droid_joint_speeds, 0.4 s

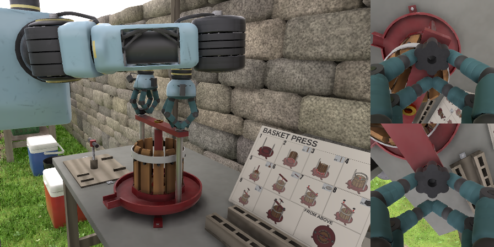R joints 95 40 -90 113 -86 91 -78, 416 -110 307, 0 -1 -100, 87 -49 1, 25, tips 19 -21 130, 19 21 130, -19 5 125, -19 -5 125. L joints 85 45 -80 112 -91 98 86, 432 145 306, 0 0 -100, 94 34 -1, 26, tips 19 21 130, 19 -21 130, -19 -5 125, -19 6 125. Torso joints 734. Base. Camera -33 -768 493, 56 80 -22, 82 -57 3

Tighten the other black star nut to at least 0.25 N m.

[0.02, -0.10, -0.02, 0.00, 0.02, -0.02, 2.23, 0.90, 0.000, -0.003, 0.005, 0.000, 0.007, 0.010, 0.000, 0.008, 0.008, 0.000, -0.008, 0.008, -0.02, 0.11, 0.03, 0.18, 0.01, 0.00, -2.06, 0.91, 0.000, -0.022, -0.015, 0.000, 0.028, -0.030, 0.000, 0.026, -0.023, 0.000, -0.029, -0.025, -0.001, 0.000, 0.000, 0.000]
